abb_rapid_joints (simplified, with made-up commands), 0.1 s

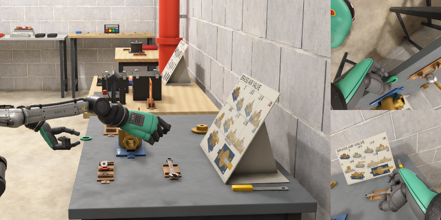R joints 4 59 -10 106 54 -31 71, 547 -294 146, 40 69 -60, 86 -50 0, 22, tips 16 21 107, 17 72 107, 6 43 74, -10 40 66, -21 39 60. L joints -37 5 3 124 20 -33 162, 377 229 5, 98 -18 0, 0 -1 100, 9, tips 15 -30 124, 15 -64 126, 6 -43 74, -10 -40 66, -22 -39 59. Torso joints 339. Base. Camera 190 -1790 534, 25 95 -20, 97 -25 0
T_ROB_R: MoveAbsJ [3.9,58.7,-10.0,106.3,53.6,-30.6,70.7], v10, fine, tool0;
T_ROB_R: g_MoveTo 21.8;
T_ROB_R: Set_thumb [16.4,21.0,106.7];
T_ROB_R: Set_index [16.8,72.4,107.4];
T_ROB_R: Set_middle [6.4,43.3,74.4];
T_ROB_R: Set_ring [-9.6,40.2,66.4];
T_ROB_R: Set_little [-21.1,38.8,59.9];
T_ROB_L: MoveAbsJ [-37.3,4.9,3.0,124.2,20.0,-33.2,161.6], v10, fine, tool0;
T_ROB_L: g_MoveTo 8.9;
T_ROB_L: Set_thumb [15.1,-29.7,124.4];
T_ROB_L: Set_index [15.3,-63.7,125.7];
T_ROB_L: Set_middle [6.4,-43.5,74.2];
T_ROB_L: Set_ring [-10.2,-40.2,65.9];
T_ROB_L: Set_little [-21.6,-39.2,59.5];
Set_torso [339.4];
Set_base [0.0,0.0,0.0];

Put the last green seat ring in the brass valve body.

T_ROB_R: MoveAbsJ [3.9,58.7,-9.9,106.4,53.6,-30.6,70.8], v10, fine, tool0;
T_ROB_R: g_MoveTo 22.0;
T_ROB_R: Set_thumb [16.5,21.1,107.2];
T_ROB_R: Set_index [16.8,72.5,107.4];
T_ROB_R: Set_middle [6.4,43.3,74.5];
T_ROB_R: Set_little [-20.9,38.8,60.2];
T_ROB_L: MoveAbsJ [-35.6,4.8,3.0,123.4,19.9,-34.1,161.6], v80, fine, tool0;
T_ROB_L: g_MoveTo 9.4;
T_ROB_L: Set_thumb [15.3,-28.8,124.9];
T_ROB_L: Set_index [15.1,-64.3,125.8];
T_ROB_L: Set_middle [6.4,-43.3,74.2];
T_ROB_L: Set_ring [-10.3,-40.0,66.5];
T_ROB_L: Set_little [-21.3,-38.9,59.9];
Set_base [0.0,0.2,0.0];
